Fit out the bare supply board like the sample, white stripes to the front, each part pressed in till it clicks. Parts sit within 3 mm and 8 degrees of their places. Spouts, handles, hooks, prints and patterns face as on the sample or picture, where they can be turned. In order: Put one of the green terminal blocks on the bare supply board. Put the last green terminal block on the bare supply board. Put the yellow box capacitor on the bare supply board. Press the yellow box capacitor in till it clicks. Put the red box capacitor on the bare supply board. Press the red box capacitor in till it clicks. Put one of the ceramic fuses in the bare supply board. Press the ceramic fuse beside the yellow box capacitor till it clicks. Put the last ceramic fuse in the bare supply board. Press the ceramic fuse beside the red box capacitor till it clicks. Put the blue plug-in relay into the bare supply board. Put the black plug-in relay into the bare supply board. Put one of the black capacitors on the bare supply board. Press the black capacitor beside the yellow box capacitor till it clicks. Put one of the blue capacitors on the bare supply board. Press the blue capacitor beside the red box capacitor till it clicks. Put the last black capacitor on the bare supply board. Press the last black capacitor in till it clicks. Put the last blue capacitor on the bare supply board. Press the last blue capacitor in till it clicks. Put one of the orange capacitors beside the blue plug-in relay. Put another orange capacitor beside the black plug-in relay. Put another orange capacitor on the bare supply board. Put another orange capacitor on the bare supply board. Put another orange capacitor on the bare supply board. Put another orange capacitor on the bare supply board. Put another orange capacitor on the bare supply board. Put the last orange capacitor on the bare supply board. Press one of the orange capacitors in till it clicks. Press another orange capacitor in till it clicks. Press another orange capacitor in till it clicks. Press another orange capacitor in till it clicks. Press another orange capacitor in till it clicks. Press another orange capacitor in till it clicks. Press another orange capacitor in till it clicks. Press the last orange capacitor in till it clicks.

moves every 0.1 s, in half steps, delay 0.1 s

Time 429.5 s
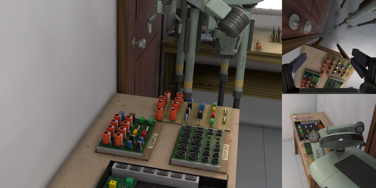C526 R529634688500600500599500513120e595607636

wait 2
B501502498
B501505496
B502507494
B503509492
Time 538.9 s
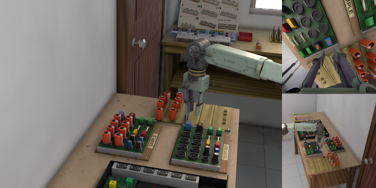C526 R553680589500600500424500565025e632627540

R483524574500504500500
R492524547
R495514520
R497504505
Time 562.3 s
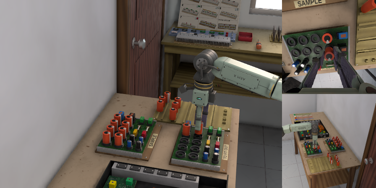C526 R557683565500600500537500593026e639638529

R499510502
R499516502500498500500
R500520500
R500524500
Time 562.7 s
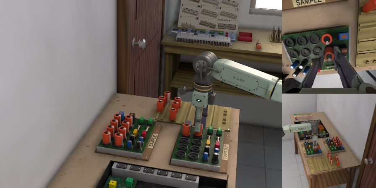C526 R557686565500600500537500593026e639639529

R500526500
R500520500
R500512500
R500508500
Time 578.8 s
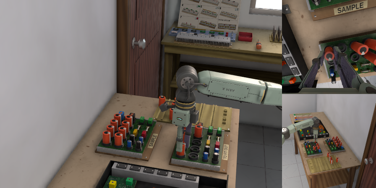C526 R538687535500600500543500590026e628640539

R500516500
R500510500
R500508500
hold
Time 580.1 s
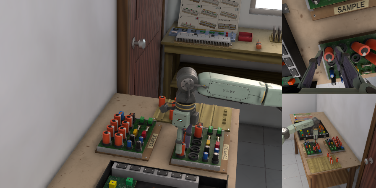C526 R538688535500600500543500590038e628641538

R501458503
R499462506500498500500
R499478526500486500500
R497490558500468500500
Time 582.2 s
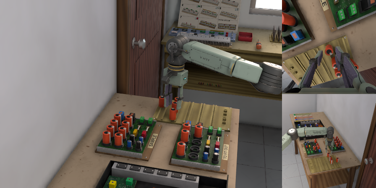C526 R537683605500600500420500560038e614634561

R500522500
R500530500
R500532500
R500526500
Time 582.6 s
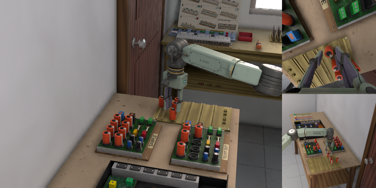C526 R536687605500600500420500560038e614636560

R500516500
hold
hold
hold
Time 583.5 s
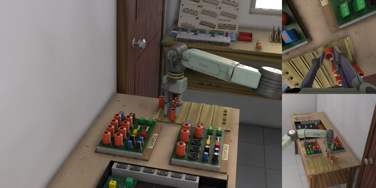C526 R537691605500600500420500560027e614638559

hold
hold
hold
R500488496500504500500
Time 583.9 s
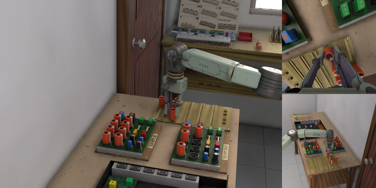C526 R536691605500600500420500560026e614638559

R501468487500508500500
R506442463500526500500
R513420429500552500500
R518426400500572500500
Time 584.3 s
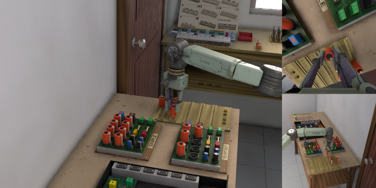C526 R537684602500600500426500568026e616635558

R521452379500586500500
R521480373499594497500
R523494370498598499500
R523500370500598500500
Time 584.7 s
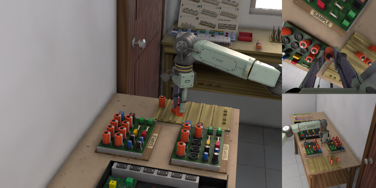C526 R541673577500600500478500598026e624632547

R522502371500596500500
R521508373498594499500
R521516378497592501500
R518528400499576502500
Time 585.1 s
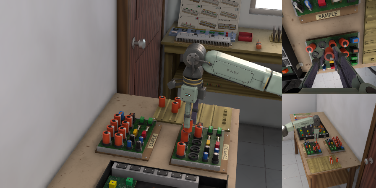C526 R546674549500600500548500588026e633634536

R513540429500554500500
R507536461498532499500
R501518487498514499500
hold
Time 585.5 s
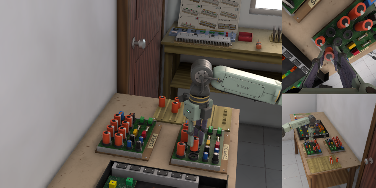C526 R549681533500600500580500560026e637639530

hold
R500514500
R500526500
R500530500
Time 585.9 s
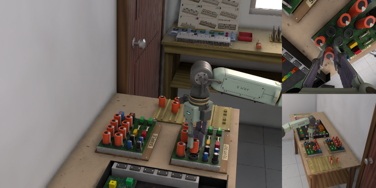C526 R549682532500600500581500558026e638640530

R501526503
R502526501
R500524500
R500518500
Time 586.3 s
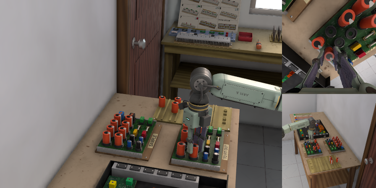C526 R549687533500600500581500559026e638642529

R500510500
hold
hold
hold
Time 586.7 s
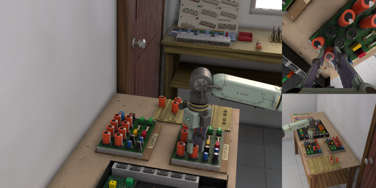C526 R549687533500600500581500559026e638642529

R498510499500500500512
hold
R500506500
hold
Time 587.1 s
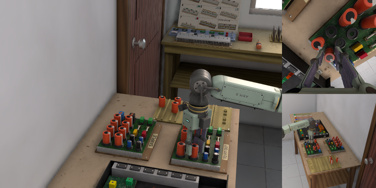C526 R549689533500600500581500559036e638643529

hold
hold
R500490500
R500468500
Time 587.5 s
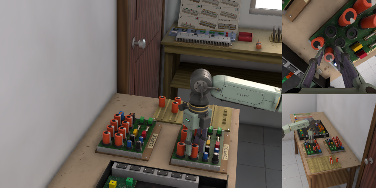C526 R549688533500600500581500559038e638643529

R497458505
R497462516
R492476541500496500500
R483488576500490500500
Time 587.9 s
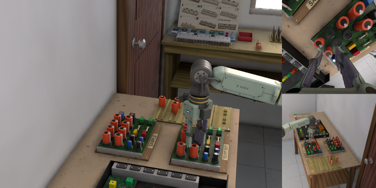C526 R549681535500600500581500559038e637639530

R475498605500488500500
R471502619500488500500
R471500625500486500500
R472500628500486500500
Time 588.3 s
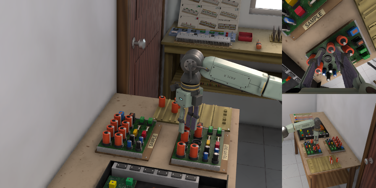C526 R543680558500600500575501566038e631637536

R473502626500486500500
R473502624503486499500
R473502626502486501500e450506570
R472506623500486500500
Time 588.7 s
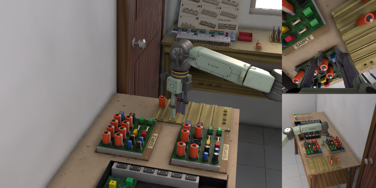C526 R537680585500600500568500574038e620637549

R472510628500486500500
R470510627500486500500
R472510622501486503500
R474510618501486503500
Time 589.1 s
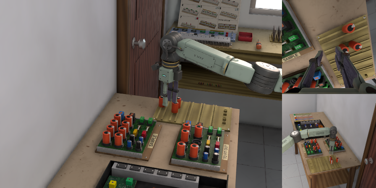C526 R531682613501600500559500580038e610638569

R476508604500488500500
R483504574500492500500
R490502540
R496500514
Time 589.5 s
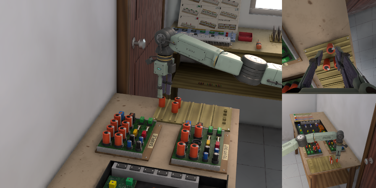C526 R527683632501600500553500585038e605639589

hold
hold
R500508500
R500516500
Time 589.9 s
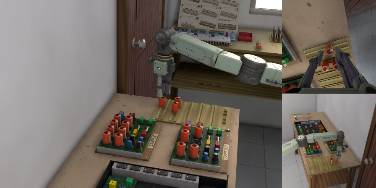C526 R527683633500600500553500585038e605639591

R500526500
R500532500
R500528500
R501520498
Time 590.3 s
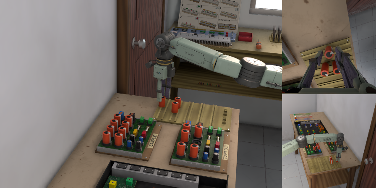C526 R527689633500600500553500585038e604641589

R500510500
hold
hold
hold
R502500501500500500462
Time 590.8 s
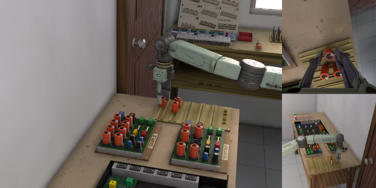C526 R527691633500600500553500585038e604643589

hold
hold
hold
hold
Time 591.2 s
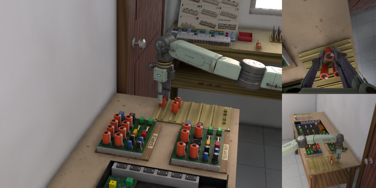C526 R527691633500600500553500585026e604643588

hold
hold
hold
R500490496500502500500
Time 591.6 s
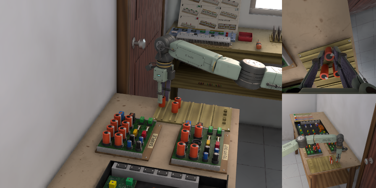C526 R527691633500600500553500585026e604643588

R503470488500506500500
R511446467500522500500
R522424438500542500500
R533424410500560500500
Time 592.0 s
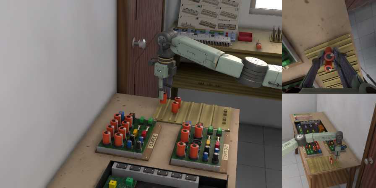C526 R528683628500600500563500578025e605640586

R537450396500572500500
R539476388501576498500
R541490382501580498500
R541498387501578498500
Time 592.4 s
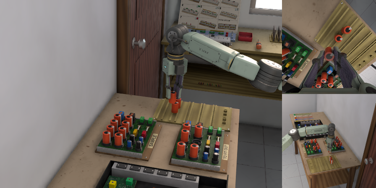C526 R537673605499600500594501535025e613634565

R541502387499578497500
R539502386498578499500e556494422
R539500386500578500500e560494427
R540500389500578500500e554504435
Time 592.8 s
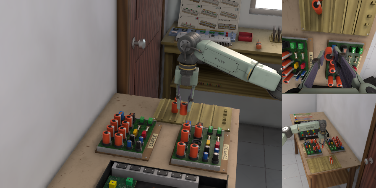C526 R545673580499600500597501476025e624634545

R540500389499578497500e556506442
R535508401499568497500e554492455
R524518429500550500500e539496467
R515532458498530499500e526510477
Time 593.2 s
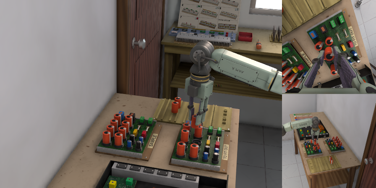C526 R553674558500600501572500431025e636634533

R506540483500512500500e511516485
R502534496500504500500
R500514500
hold
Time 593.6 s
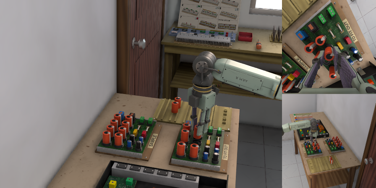C526 R555681554500600500565500424025e640637529

hold
R499514502
R499526502
R502530501
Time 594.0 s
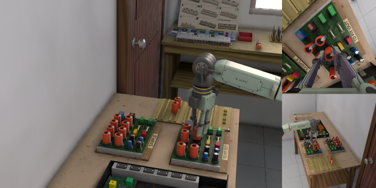C526 R555683554500600500565500424025e640637529

R502526501
R500524500
R500526500
R500516500
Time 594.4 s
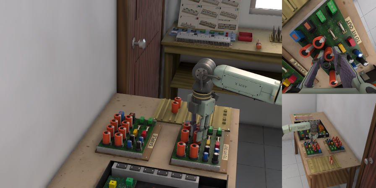C526 R555687554500600500565500424025e640640528

R500510500
R500508500
hold
hold
R500508500500500500512
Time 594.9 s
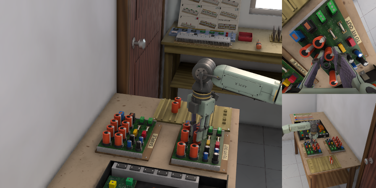C526 R555687554500600500565500424025e640640528

hold
hold
hold
hold
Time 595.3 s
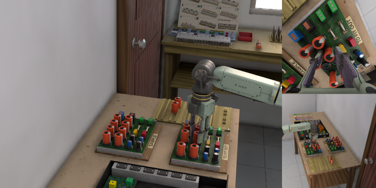C526 R555688554500600500565500424038e640640528

hold
R500490500
R500470500
R499460502
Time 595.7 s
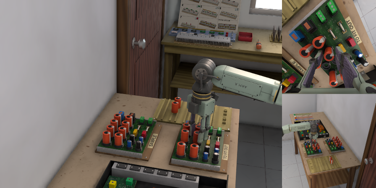C526 R555687554500600500565500424038e640640528

R498462504
R494474522501492498500
R487490551500482500500
R480498581500474500500
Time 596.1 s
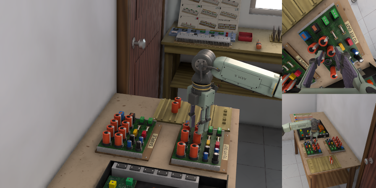C526 R554680558500600501568500427038e639636530

R475500605500466500500
R473500620500462500500
R474502622500462500500
R472506622500460500500
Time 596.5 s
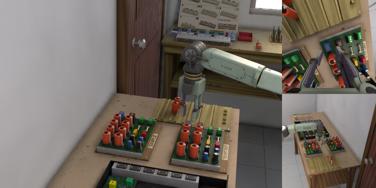C526 R549680581500600500584500446038e630634539

R472508623500460500500
R472512617500462500500
R472512617502462501500
R478512600502468501500
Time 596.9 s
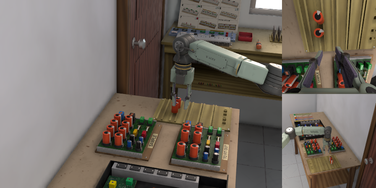C526 R543682607501600500596499473038e618633555

R486508568499478502500
R492504536499486502500
R496500514
hold
